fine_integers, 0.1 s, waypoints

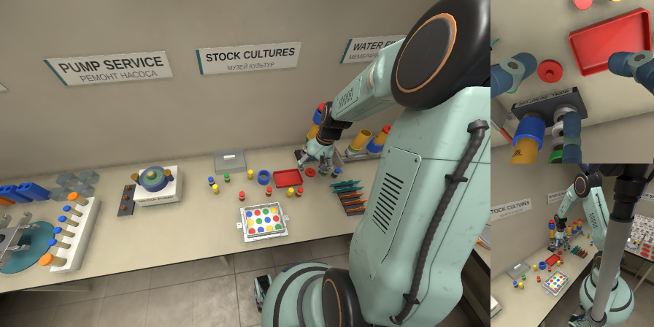R 416 -126 172, 0 0 -100, 75 66 0, 67, tips 0 -41 146, 36 21 147, -36 21 147. Base. Head -9 54. Camera 42 199 770, 58 -9 -81, -15 -99 0
41591,-12580,17247,13005,28540,-25,6665,0,-4095,14630,3592,2069,14692,-3606,2069,14692,0,0,0,-1500,9501

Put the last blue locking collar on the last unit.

43327,-7786,15247,12070,28961,52,6658,0,-4077,14626,3587,2055,14698,-3602,2056,14699,2,-41,0,-1493,9500
